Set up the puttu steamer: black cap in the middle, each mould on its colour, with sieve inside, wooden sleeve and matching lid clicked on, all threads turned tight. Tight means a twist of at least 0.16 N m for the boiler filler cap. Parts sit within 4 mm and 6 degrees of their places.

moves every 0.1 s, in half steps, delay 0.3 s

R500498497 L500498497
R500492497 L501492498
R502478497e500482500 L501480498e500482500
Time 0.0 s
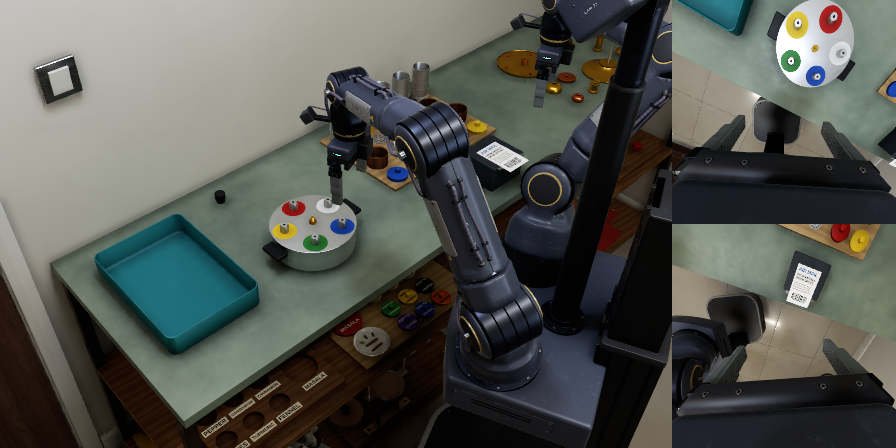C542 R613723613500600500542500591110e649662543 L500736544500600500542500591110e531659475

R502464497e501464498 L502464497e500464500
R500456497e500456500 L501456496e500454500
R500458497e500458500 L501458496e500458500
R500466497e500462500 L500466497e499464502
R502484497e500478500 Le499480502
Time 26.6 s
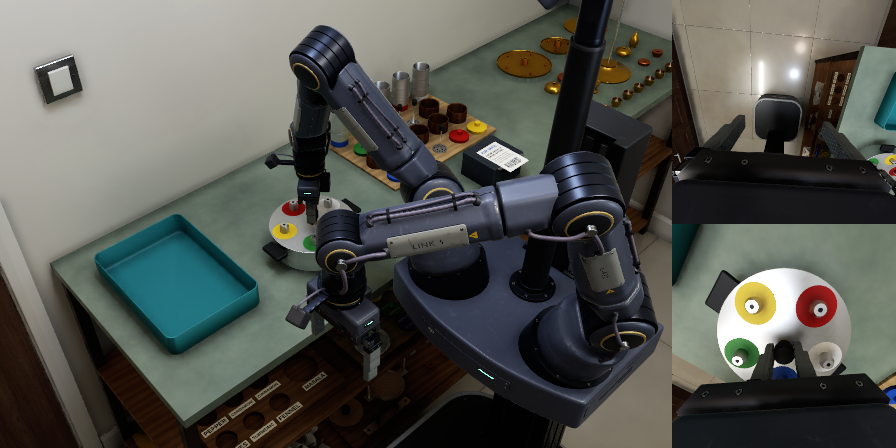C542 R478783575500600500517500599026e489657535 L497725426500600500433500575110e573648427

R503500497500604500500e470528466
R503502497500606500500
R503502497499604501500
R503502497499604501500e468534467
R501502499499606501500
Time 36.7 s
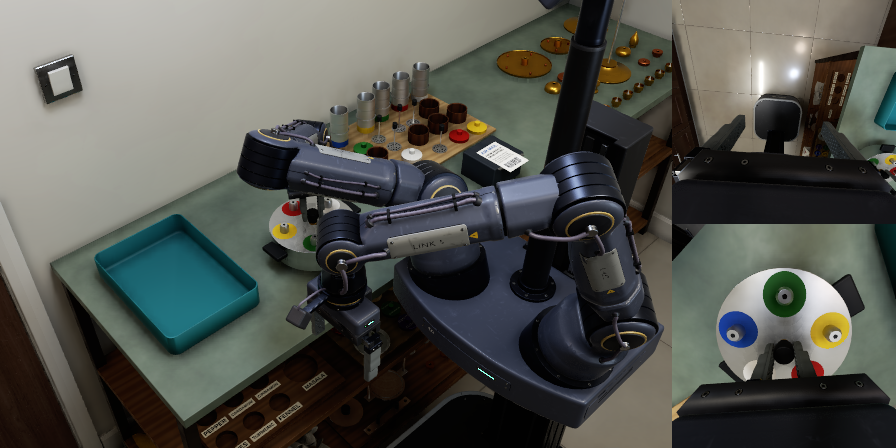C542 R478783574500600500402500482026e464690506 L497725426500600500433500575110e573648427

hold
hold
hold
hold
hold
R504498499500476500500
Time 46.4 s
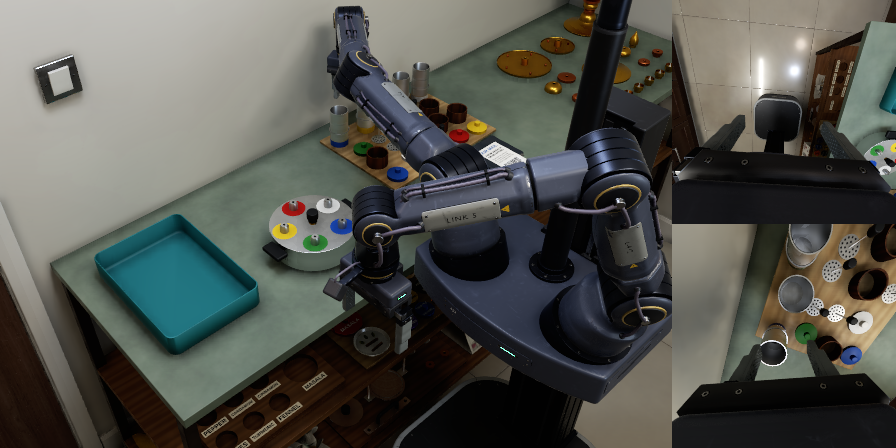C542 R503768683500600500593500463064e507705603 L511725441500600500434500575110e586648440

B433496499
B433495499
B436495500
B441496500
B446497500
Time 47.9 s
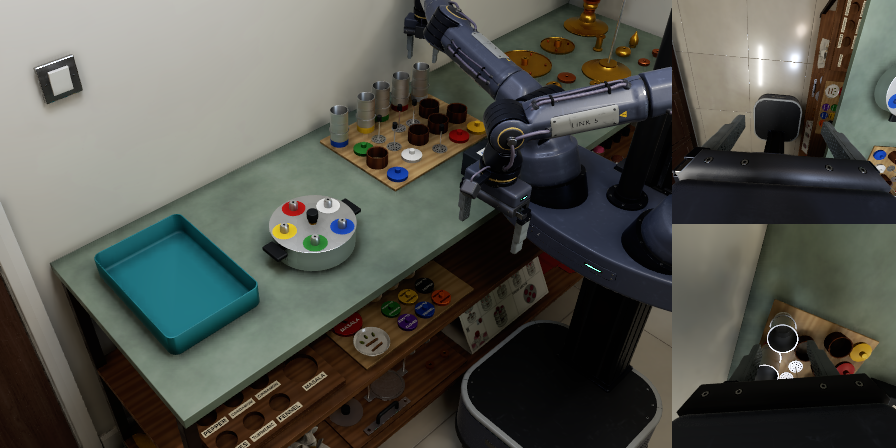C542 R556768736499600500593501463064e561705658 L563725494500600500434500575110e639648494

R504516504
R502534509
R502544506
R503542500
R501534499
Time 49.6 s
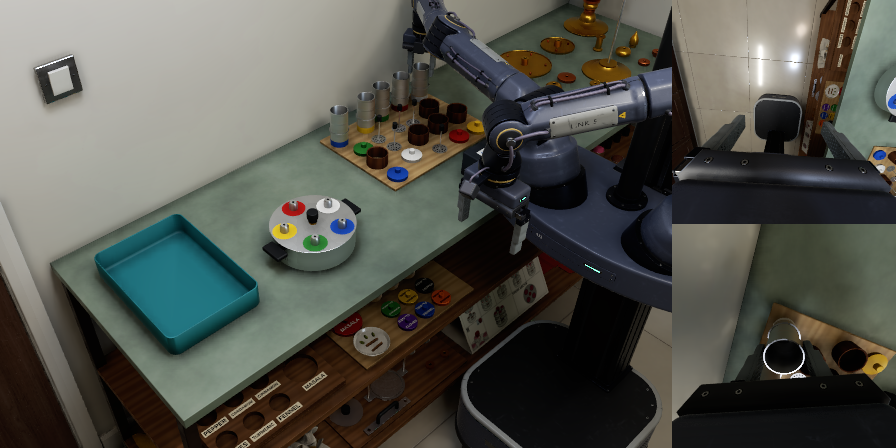C542 R556780737500600500593500463052e561711659 L563725494500600500434500575110e639648494

R501454499
R501422499
R504398499
R503388497
R503390497
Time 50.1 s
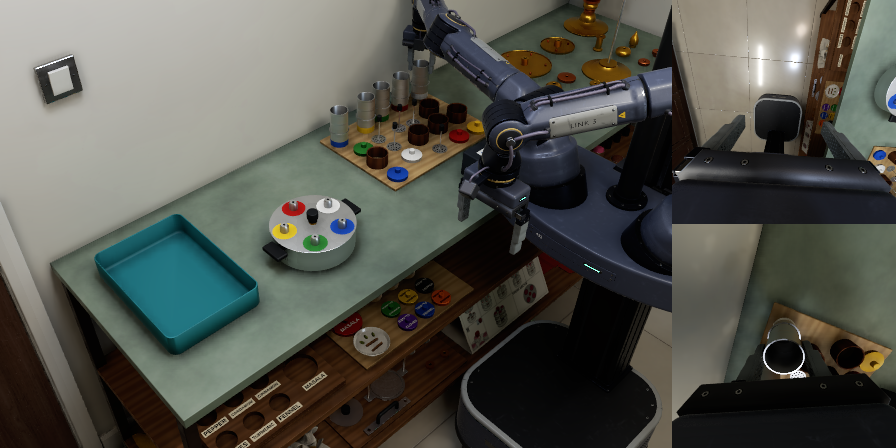C542 R556776737500600500593500463051e562709659 L563725494500600500434500575110e639648494

R493402480500496500500e502460487
R479426449501490501500e453446450
R465460421501484501500
R459484405500480500500
R458498398499480499500
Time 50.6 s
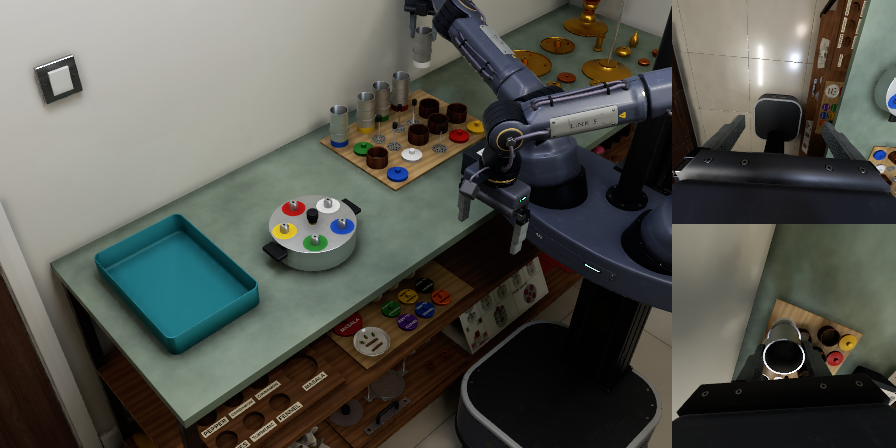C542 R555748736500600500593500464051e565697658 L563725494500600500434500575110e639648494

R457504397499480499500
R457504397499480499500e465452406
R457502397500478500500e474456408
R456502400500480500500
R456502400500480500500
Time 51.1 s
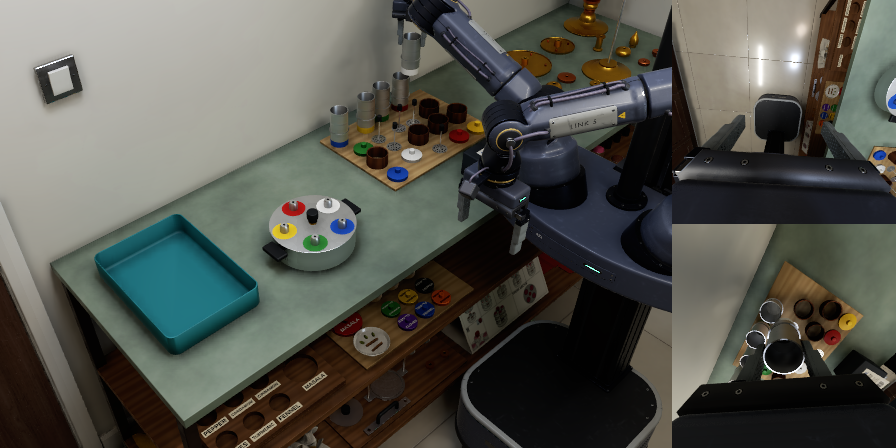C542 R544744711499600500598501481051e549680633 L563725494500600500434500575110e639648494

R456502400500480500500
R458502401499480501500
R455502398497478500500e509470428
R456500400499478499500e510478430
R456502402500480500500e513480433
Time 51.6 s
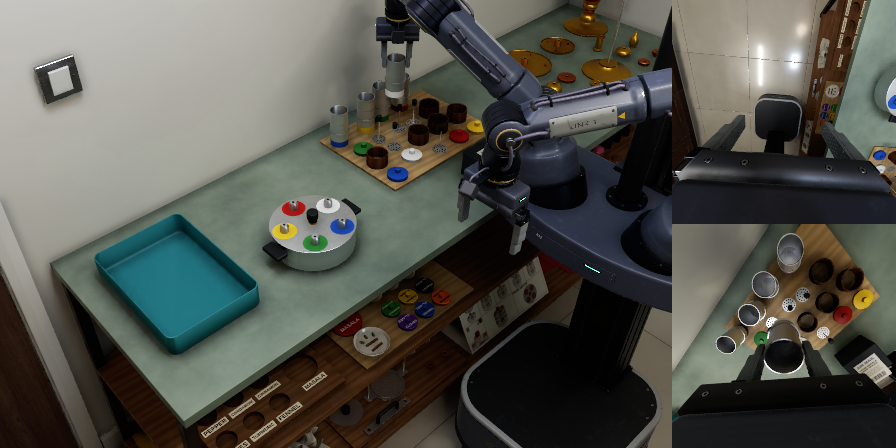C542 R532745684499600501600501500051e546667609 L563725494500600500434500575110e639648494

R458502401499480501500
R455502398500480500500
R455502398500480500500
R459502403500480500500e512496444
R458502401499478501500e509500444
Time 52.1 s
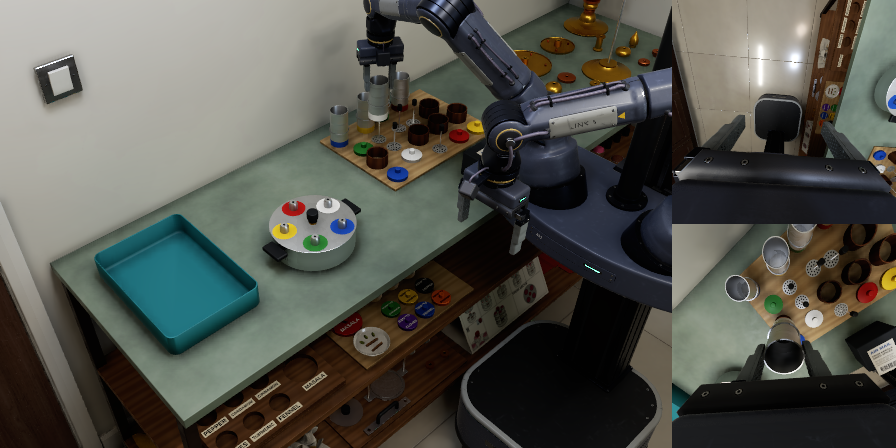C542 R519747657499600500598501520051e550660590 L563725494500600500434500575110e639648494

R456502400499480501500
R456500400500480500500
R458500401500480500500
R458502398500478500500
R456502400499478501500e501516456
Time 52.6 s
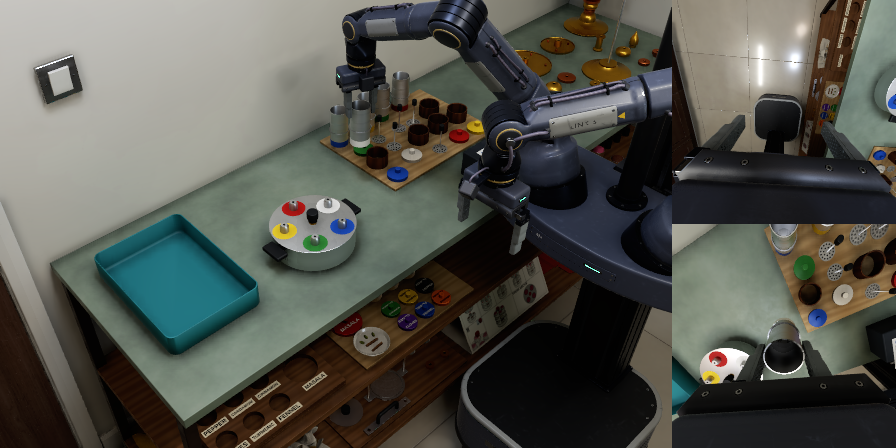C542 R506748629499600500592501538051e554659574 L563725494500600500434500575110e639648494

R456502400499480501500
R461502411500482500500
R468500424500484500500
R479498449499490501500
R493498474
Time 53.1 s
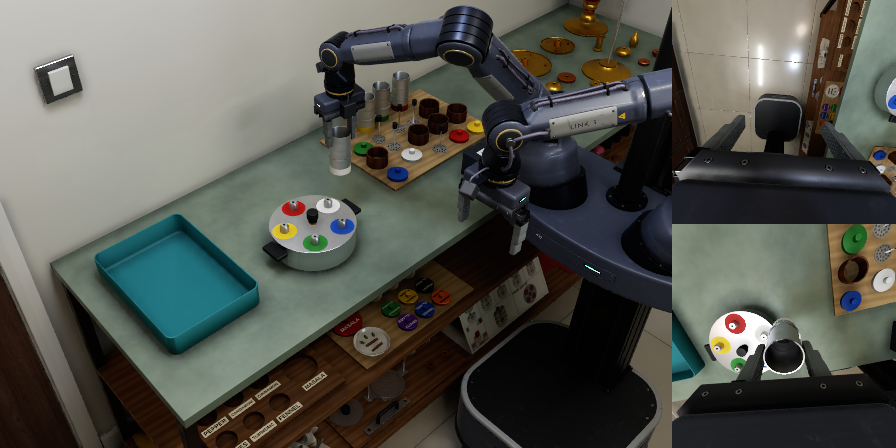C542 R494749602499600500583500556051e555662562 L563725494500600500434500575110e639648494

hold
R504498502500500500500
hold
R501510501
R497532503
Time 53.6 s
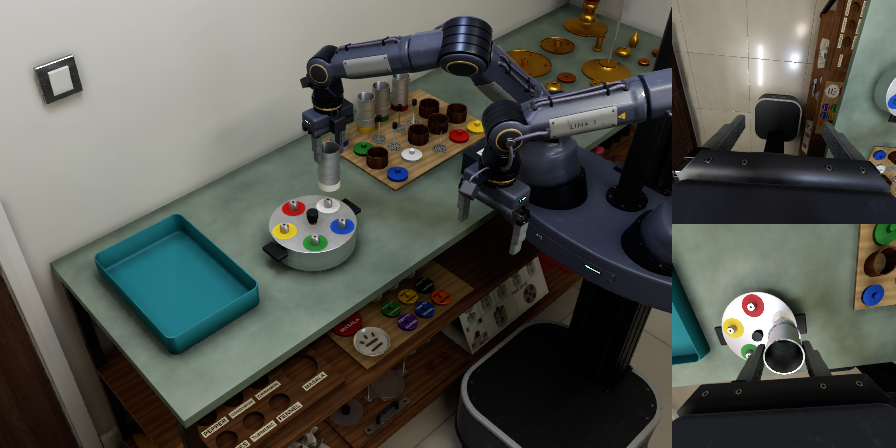C542 R488750590499600500579501562051e555664558 L563725494500600500434500575110e639648494

R496544501
R500544500e481524490
R503536500
R503526500
R503520500
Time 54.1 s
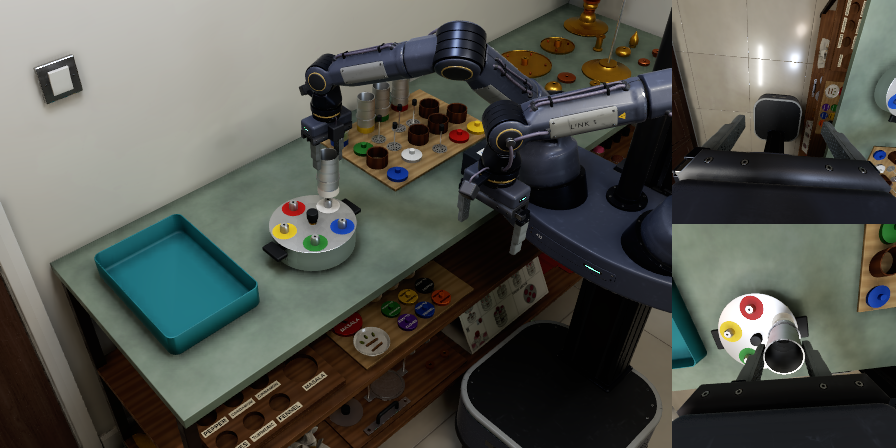C542 R487756590500600500579500562051e552666558 L563725494500600500434500575110e639648494

R504518502
R504514502
hold
hold
hold
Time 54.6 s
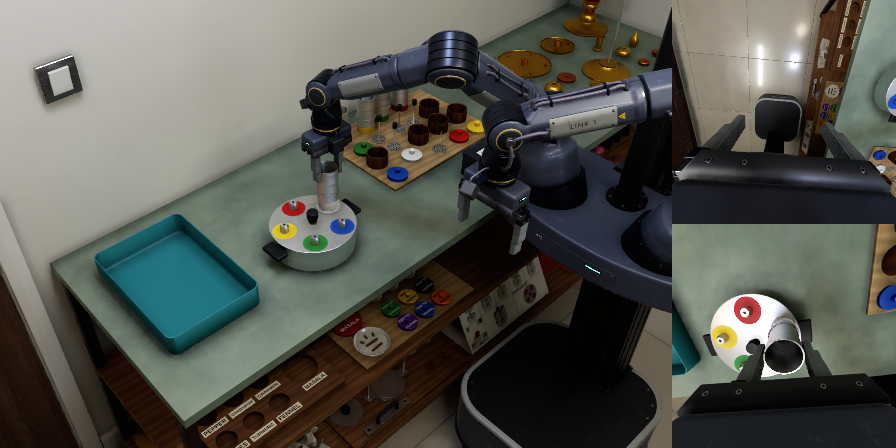C542 R487764590499600499578501562051e549670557 L563725494500600500434500575110e639648494

R504500502501500499511
hold
hold
hold
hold
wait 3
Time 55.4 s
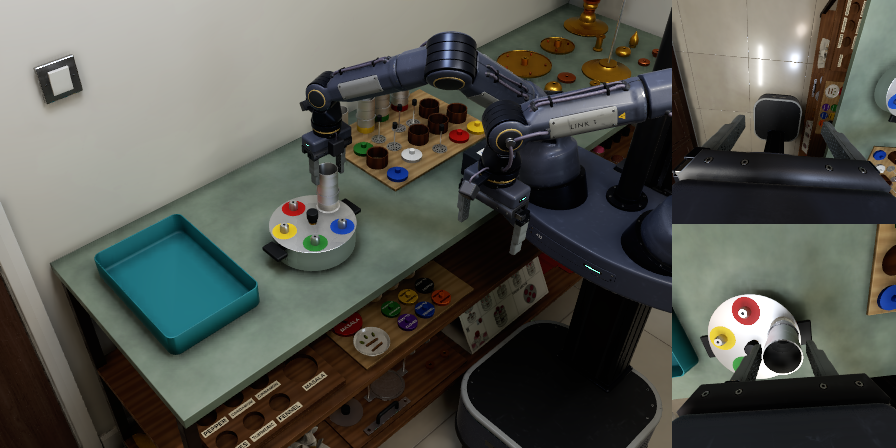C542 R488765591500600500579500562062e549671557 L563725494500600500434500575110e639648494

R501468499
R503438503
R513426523499502501500
R523436550500504500500e519470521
R532464576500508500500e507480529
R538496592500510500500e495488537
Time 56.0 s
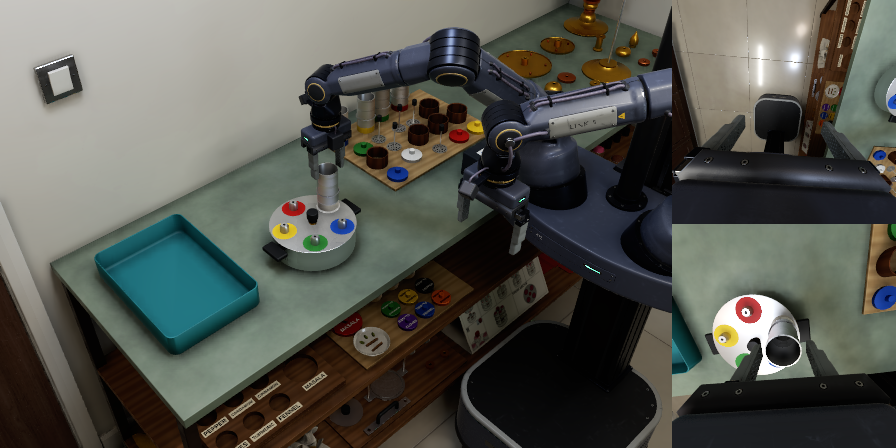C542 R487759591500600500579500562062e551668557 L563725494500600500434500575110e639648494

R542512599500510500500e489494545
R542512602500510500500e486496547
R544512600500510500500e484498549
R542512599500508500500e483502550
R542512599500508500500
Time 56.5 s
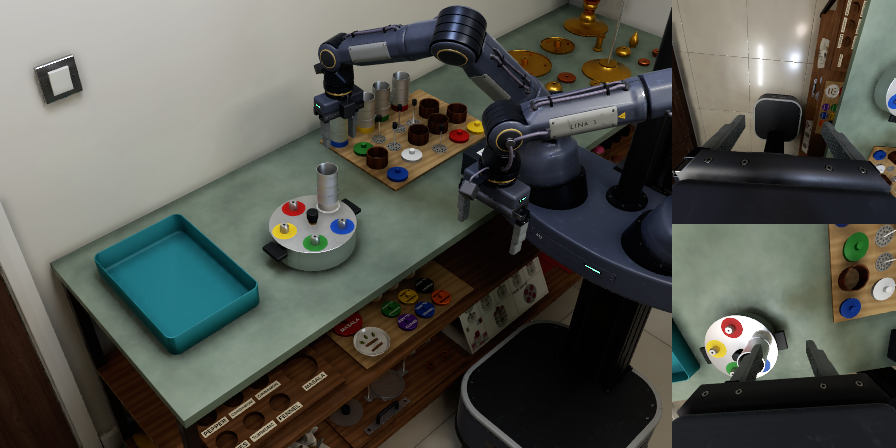C542 R495752611500600500583501556062e552662567 L563725494500600500434500575110e639648494

R542510599501510499500
R541510600503510500500
R542512599501510501500
R541512597500510500500e478522560
R541510597500510500500e475530559
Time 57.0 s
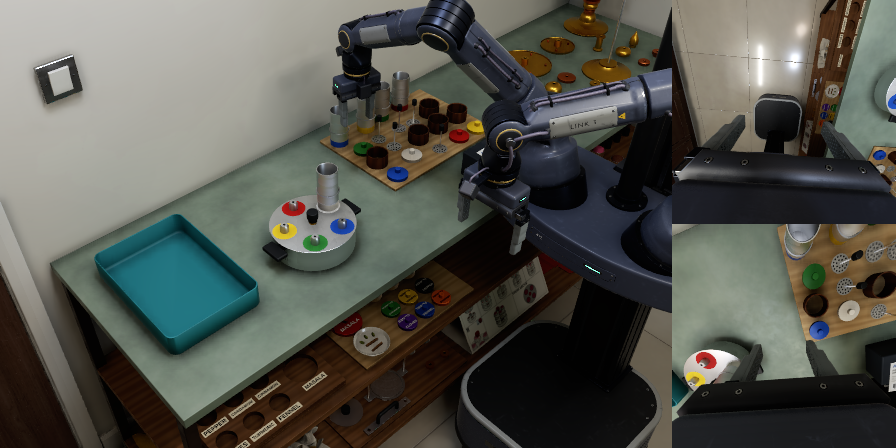C542 R506756639500600499587500549062e548663582 L563725494500600500434500575110e639648494

R541512597500510500500
R542512599501510501503
R542512602501510501500
R541510597500510500500
R542510599500510500500
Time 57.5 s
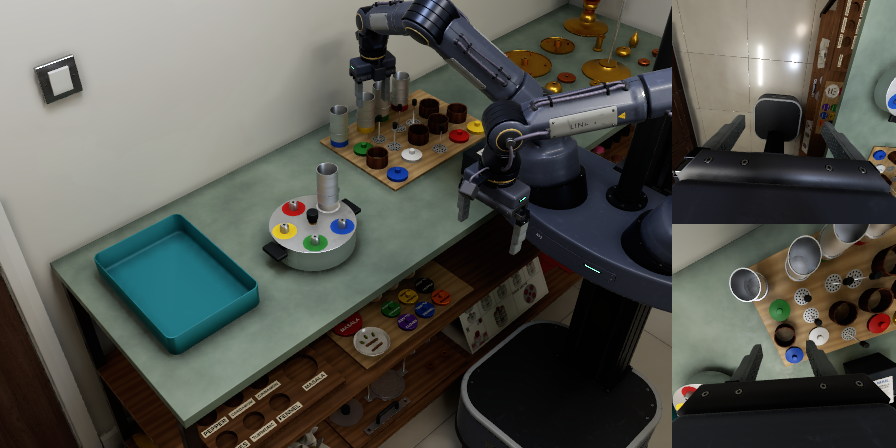C542 R517760666500600499592500540062e542669599 L563725494500600500434500575110e639648494

R542512599501508501500e497552578
R541512597501510501500
R542512599500510500500
R542510599500510500500
R540510596501510501500
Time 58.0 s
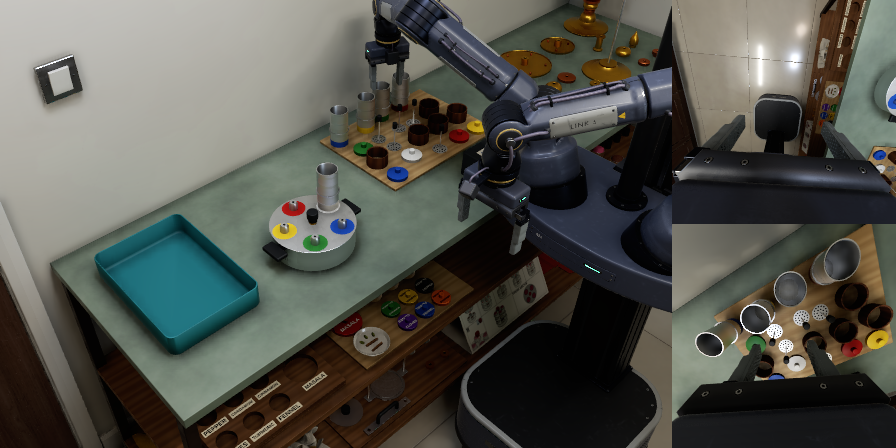C542 R528763693500600500595500532065e541680620 L563725494500600500434500575110e639648494

R535510584501508501500
R530508564501506501500
R519504537
hold
hold
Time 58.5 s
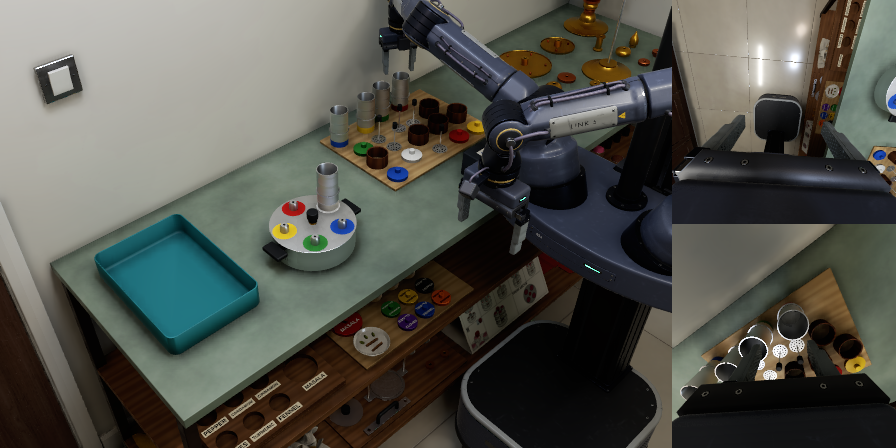C542 R538767719500600499597500523065e548695643 L563725494500600500434500575110e639648494

hold
hold
hold
R500516500
R500534500
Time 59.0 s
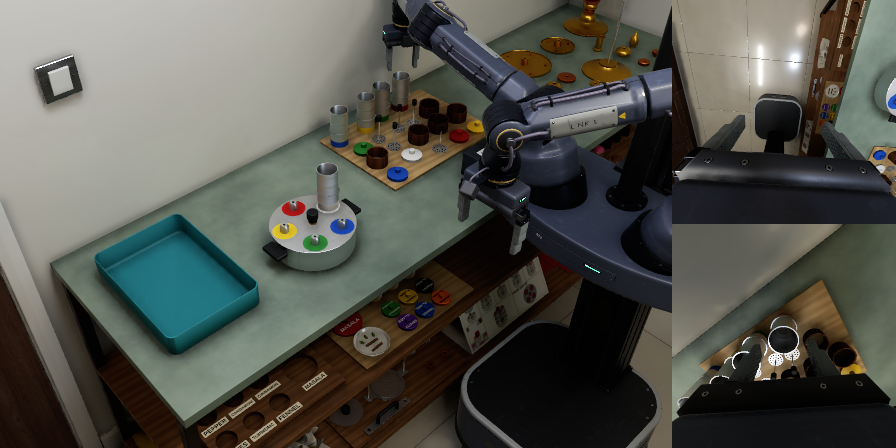C542 R540768724499600500598501522065e551698647 L563725494500600500434500575110e639648494

R500544500
R501540499
R503534500e493528504
R504526499e493524501
R501514499e499510501
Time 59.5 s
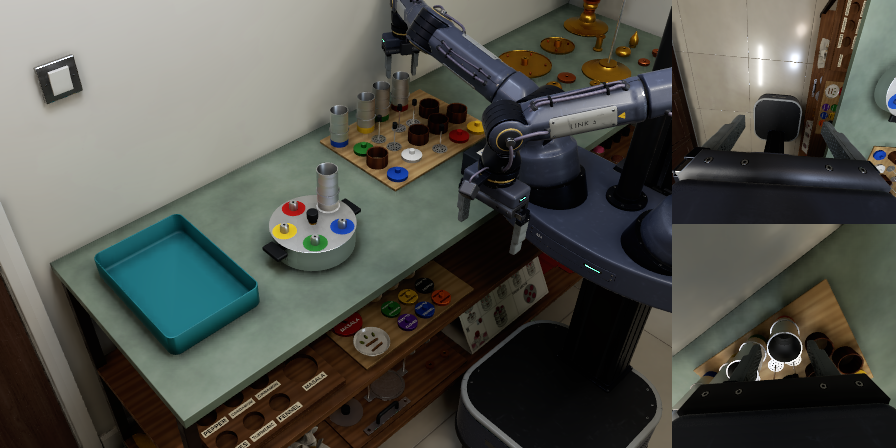C542 R539775724499600500598501522065e550700647 L563725494500600500434500575110e639648494

hold
R503498500
hold
R503498500500500500460
R503498500500500500460
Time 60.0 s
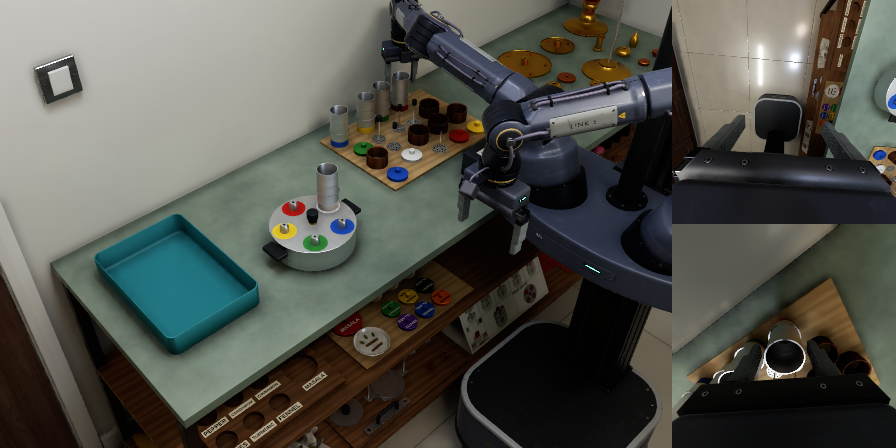C542 R539780724499600500598501522065e549704648 L563725494500600500434500575110e639648494

R504498499500500500460
R503498497500500500460
R501498499500500500490
R501498499500500500490
R503494500500500500490
R503470500
R503438500
R501410499
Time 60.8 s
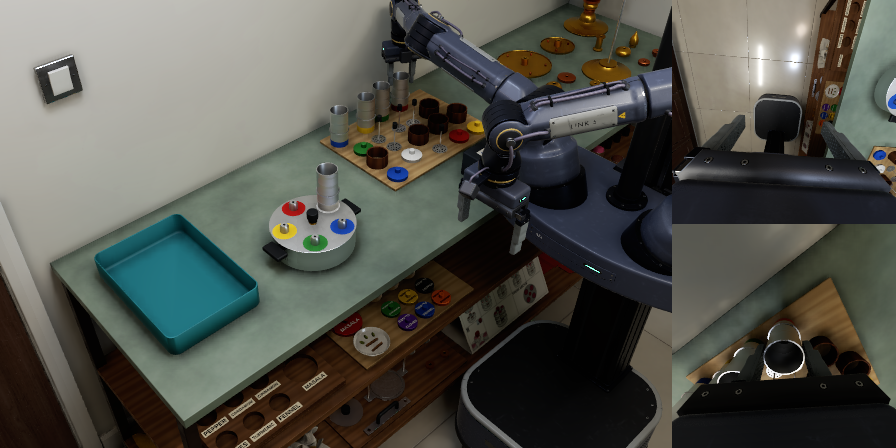C542 R540780724500600500598500522051e549704648 L563725494500600500434500575110e639648494

R501398499
R503394500
R502394496
R489410472500498500500e499462477
R475426447500496500500e480456451
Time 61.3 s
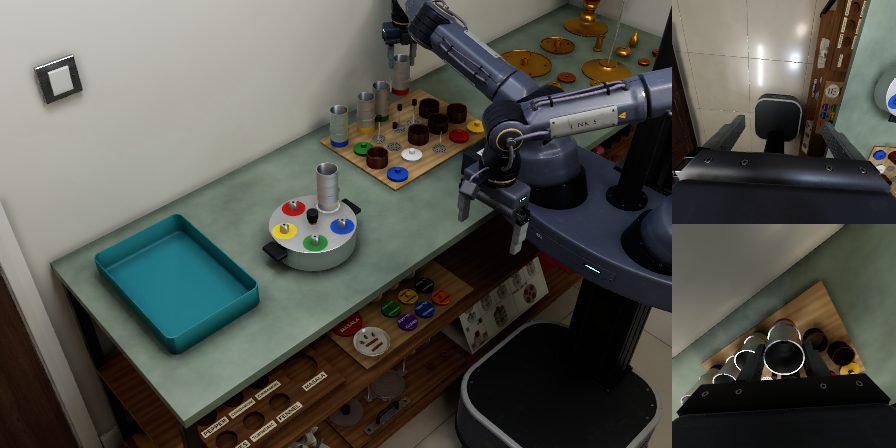C542 R539763724500600500598500522051e551696647 L563725494500600500434500575110e639648494

R462456424500492500500
R454478412500490500500
R453490408500492500500
R453490408500492500500
R455488407500490500500e488462423
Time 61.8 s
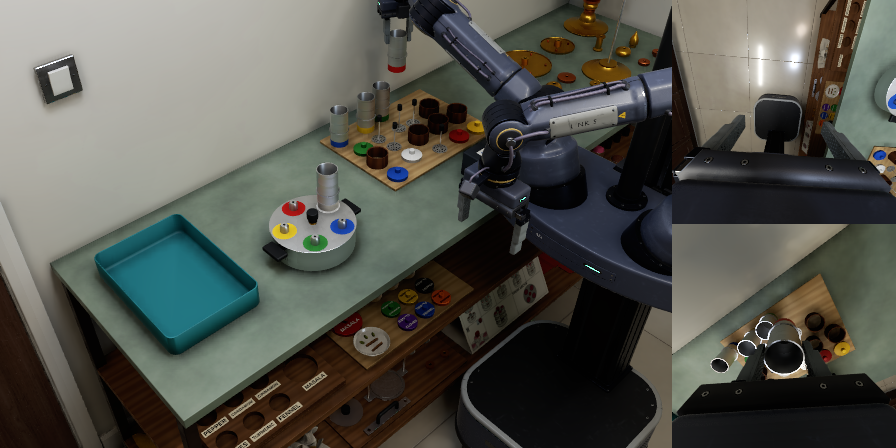C542 R534742713500600500597500525051e549683636 L563725494500600500434500575110e639648494

R453488408500490500500e492468427
R452490406499492501500e497468430
R455490407499492499500
R453488408500490500500
R450488405499490501500
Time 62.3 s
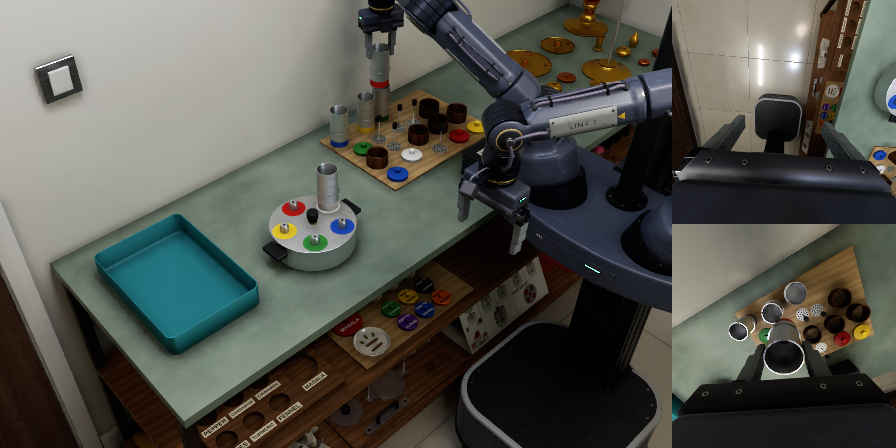C542 R520739688500600501594500534051e545671614 L563725494500600500434500575110e639648494

R452488406499492501500
R453490408500492500500e505490445
R453490405500490500500e502494445
R455488407500490500500
R452488406500490500500
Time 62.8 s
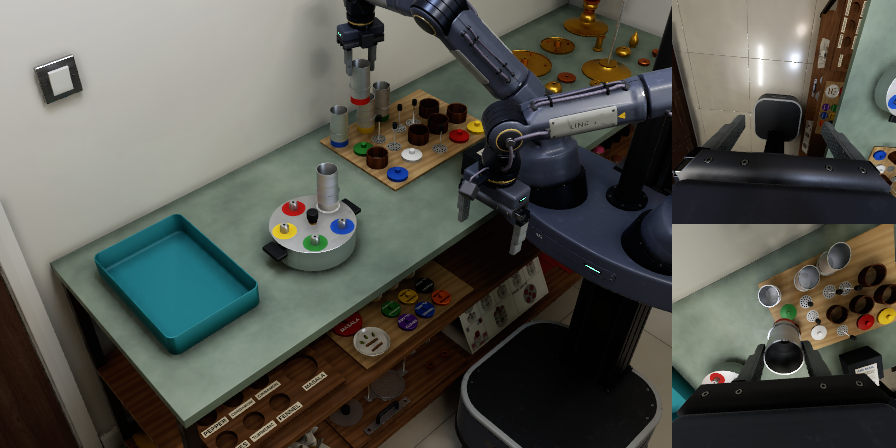C542 R507737663500600500591500541051e548663597 L563725494500600500434500575110e639648494

R453490408499490501500
R452490406497490500500
R455488407499492499500e493512458
R452488406500492500500e491516457
R453490408501490501500e492516461
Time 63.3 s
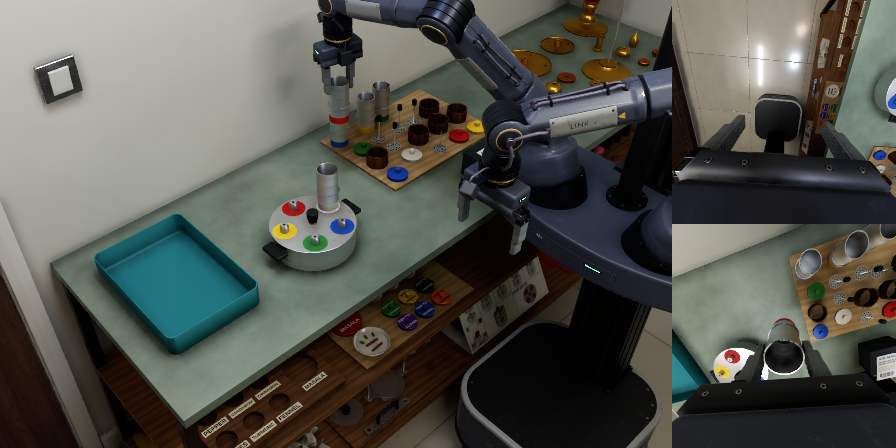C542 R493735637500600501587500550051e549661584 L563725494500600500434500575110e639648494

R453492408499490501500e489520467
R456492408499492501500
R453496408500492500500
R453496408500490500500
R462498424499492501500
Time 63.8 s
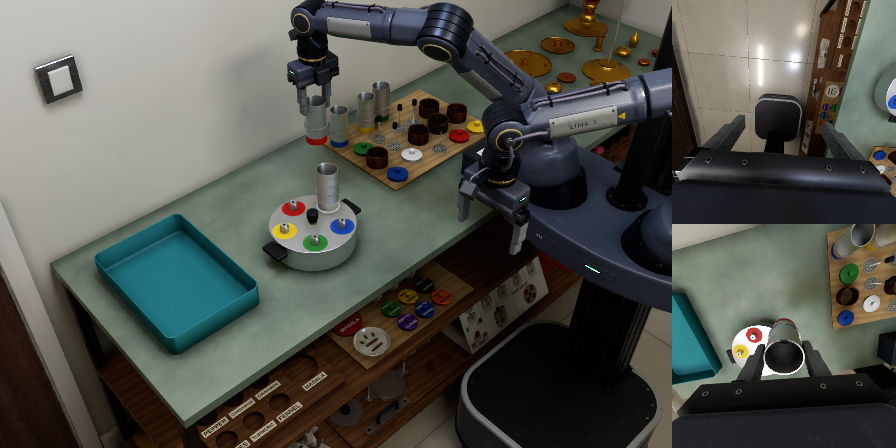C542 R479733611500600500582500557051e547665573 L563725494500600500434500575110e639648494

R470496439499494501500
R486496467
hold
R503498500
hold
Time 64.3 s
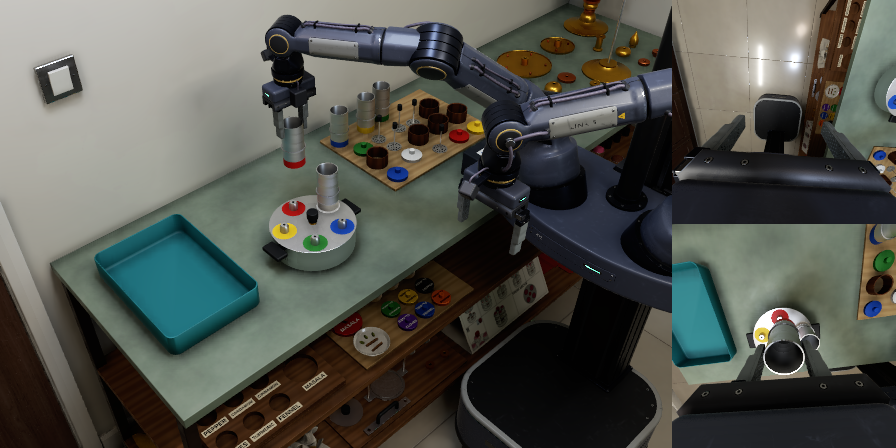C542 R467732589500600500578500563051e543672568 L563725494500600500434500575110e639648494

R503500500
R500520500
R499544501
R501564501e488524484
R503570500e488528481
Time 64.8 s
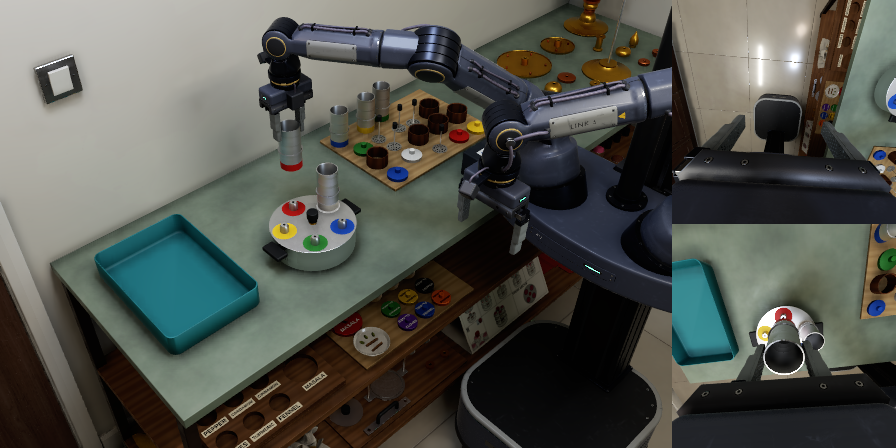C542 R466733588500600500578500563051e542673567 L563725494500600500434500575110e639648494

R503572500
R503568500
R503558500
R503544500
R503530500
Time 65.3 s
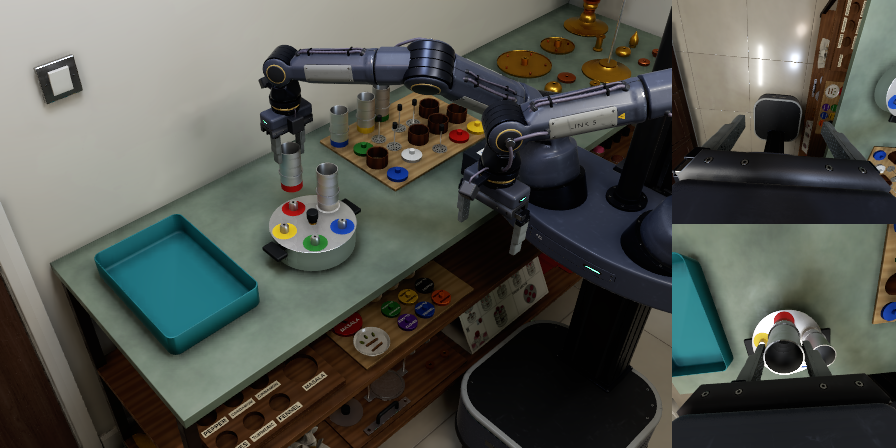C542 R466750588500600500578500563051e539678564 L563725494500600500434500575110e639648494

R503522500
R504518499
R503516500
R503508500
hold
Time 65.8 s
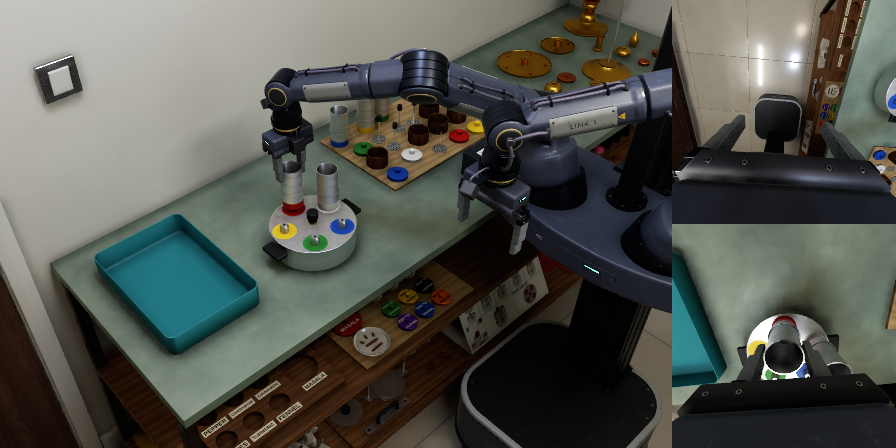C542 R466762588500600500578500563051e537683563 L563725494500600500434500575110e639648494

hold
R503498500500500500511
hold
hold
hold
hold
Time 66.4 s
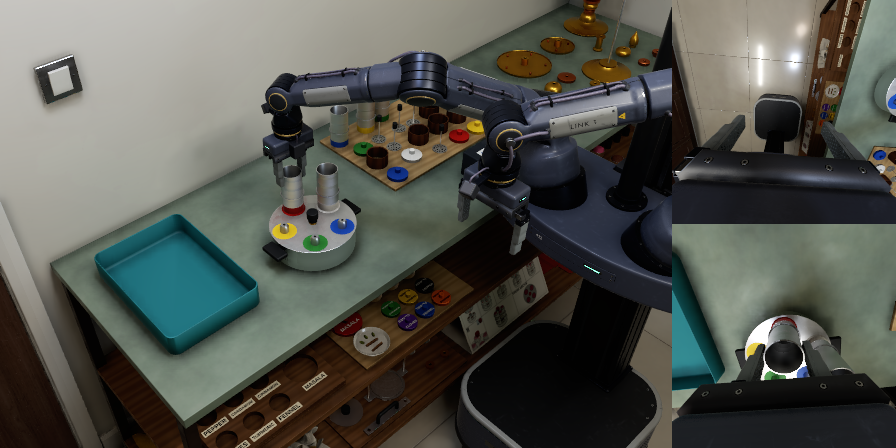C542 R466765588500600500578500563051e537684563 L563725494500600500434500575110e639648494

hold
R503468500
R505438503
R515428526501502501500e515468508
R529438554500506500500e516466515
R541468579500508500500e511470525
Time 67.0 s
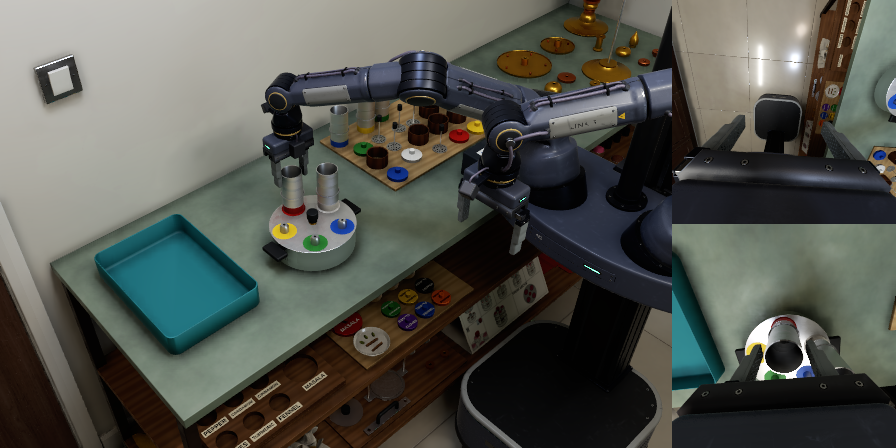C542 R466763588500600500578500563062e537683563 L563725494500600500434500575110e639648494

R548498594500510500500e507478532
R550512595500510500500e502484533
R551512599500510500500e498488537
R551512597500510500500
R551512599500510500500
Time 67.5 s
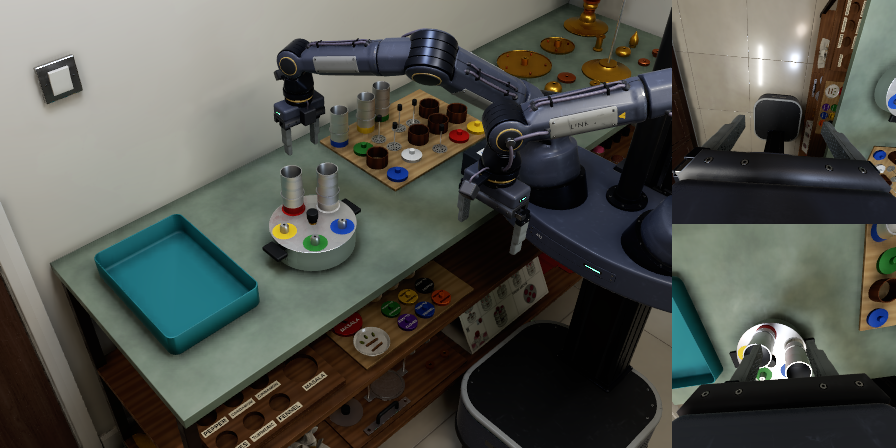C542 R473752604500600500581500559062e541674569 L563725494500600500434500575110e639648494

R551512599501510499500
R551512599501512499500
R549514598501512501500e489510547
R549512598501510501500e490512549
R551512597500510500500e490514555
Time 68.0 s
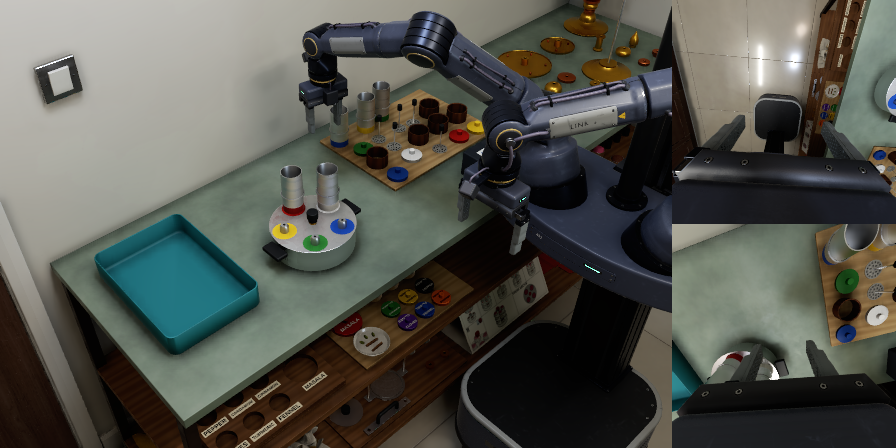C542 R486756631500600500586500551062e540671580 L563725494500600500434500575110e639648494

R551512599500510500503e489518560
R549512598500510500500e491522562
R550512595500510500500e492526563
R550512595500510500500
R551512599501512501500
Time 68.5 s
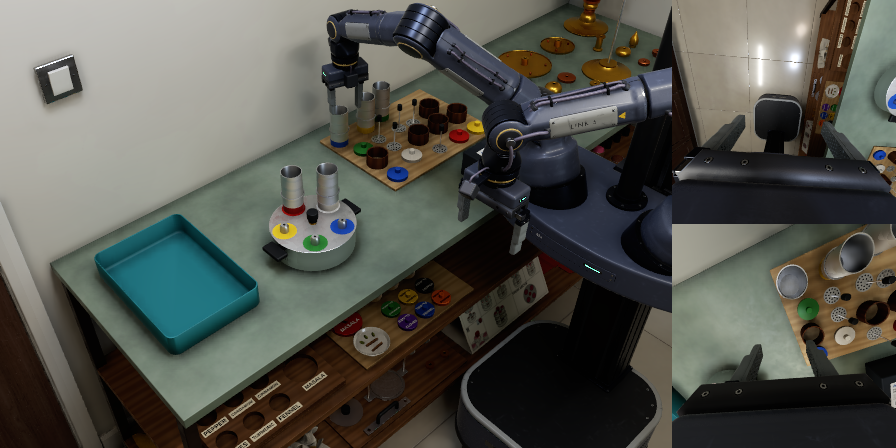C542 R500760659500600500591500541062e538674596 L563725494500600500434500575110e639648494

R549512598501510501500
R549512598501510501500
R548512596500510500500
R550512595500510500500e512552577
R543510582500510500500
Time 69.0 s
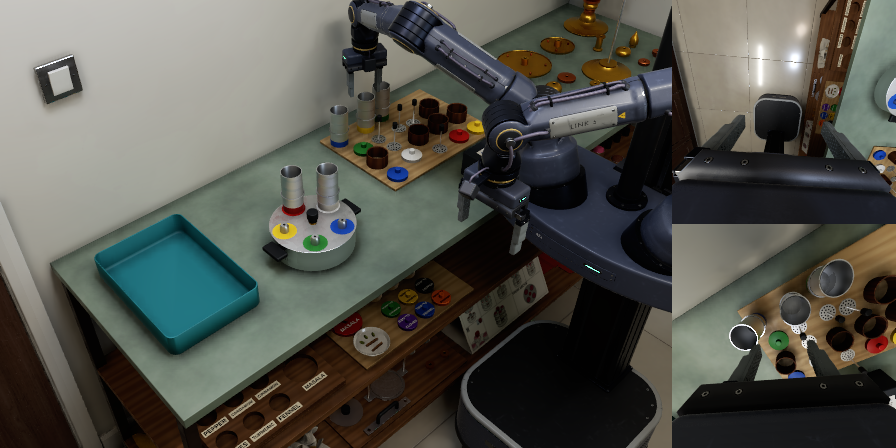C542 R513764685500600500595500532065e537682615 L563725494500600500434500575110e639648494

R534508566501508501500
R521504535
R509500510
hold
hold
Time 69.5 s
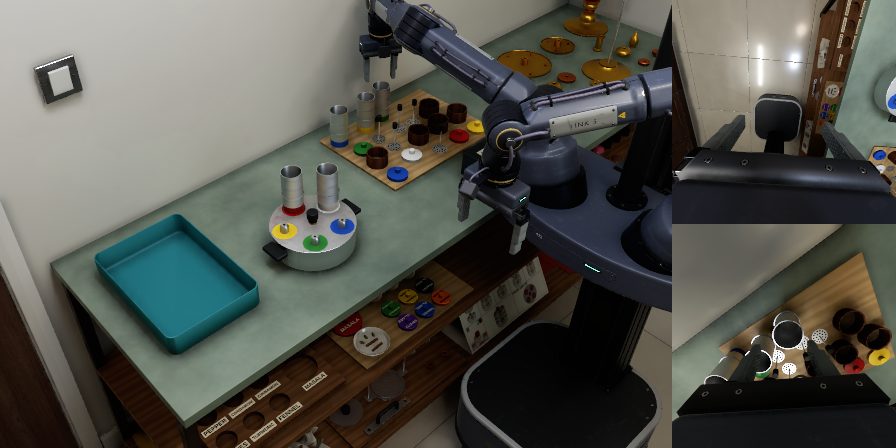C542 R524767709500600500597500524065e542693634 L563725494500600500434500575110e639648494

R500516497
R499534496
R499542496
R501542499
R503536500
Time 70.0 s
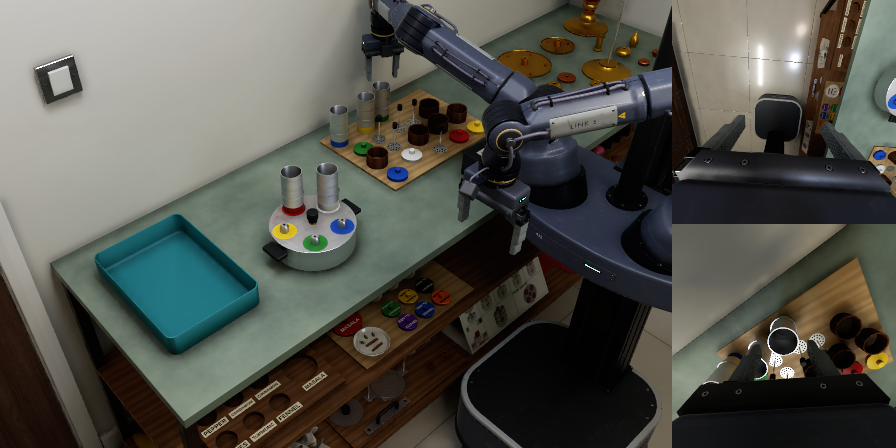C542 R525769710499600500597501523065e542694635 L563725494500600500434500575110e639648494

R503526500
R503512500
hold
hold
hold
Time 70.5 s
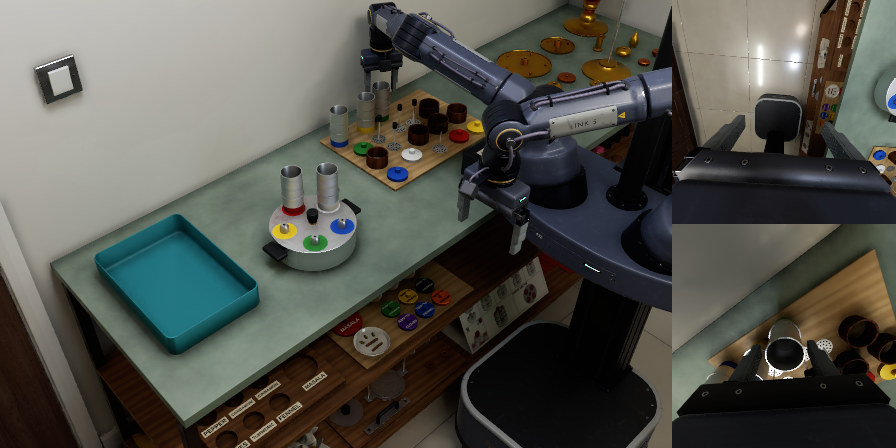C542 R524779710499600500597501523065e541699636 L563725494500600500434500575110e639648494

R503498500500500500460
R503498500500500500460
R503498500500500500460
R503498500500500500460
R501498499500500500490
R503498497500500500490
R504482499500500500490
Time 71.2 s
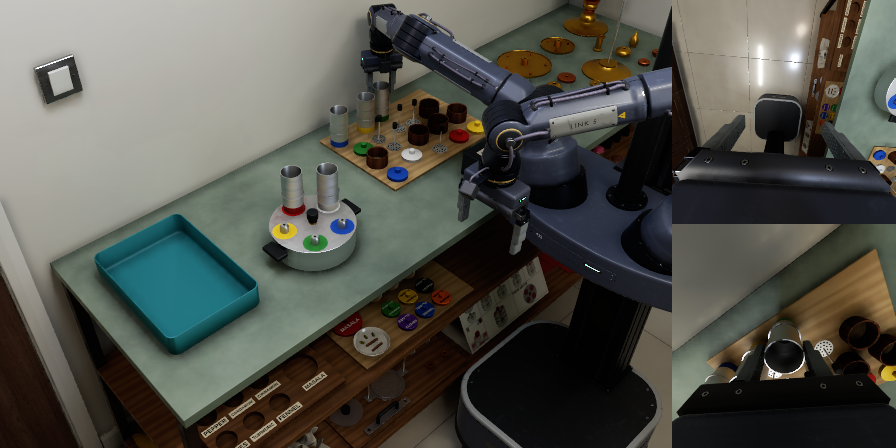C542 R524780710500600500597500523052e541700636 L563725494500600500434500575110e639648494

R503452500
R501420501e507470493
R501398499e512462492
R501388499e516458494
R503384497
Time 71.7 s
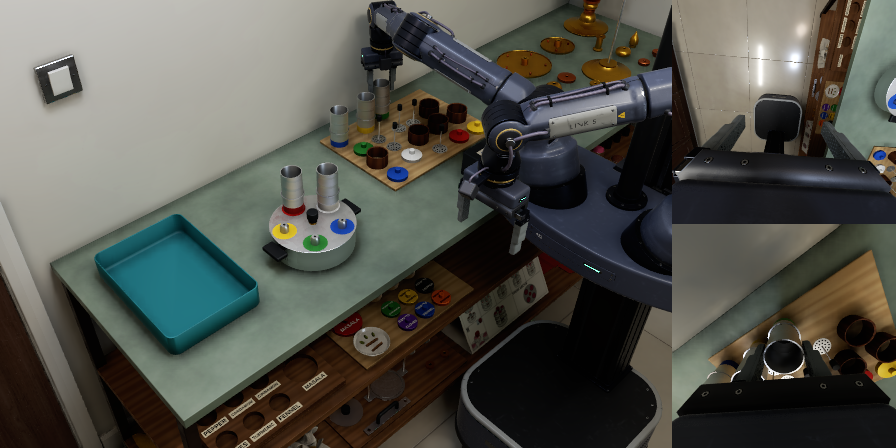C542 R524776710500600500597500523051e541697636 L563725494500600500434500575110e639648494

R497400479500498500500
R488422447500494500500
R477448416500490500500
R472470399500488500500
R470484393500488500500e495450410
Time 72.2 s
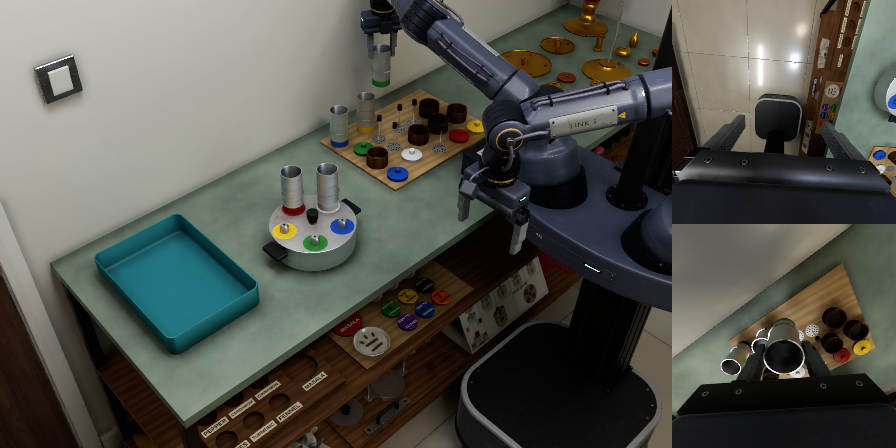C542 R524748708500600500597500524051e545685632 L563725494500600500434500575110e639648494

R471488395500488500500e502458418
R470488393499488499500e512458423
R471486392499486501500e517458426
R471486395499486501500e520464432
R471486395500488500500
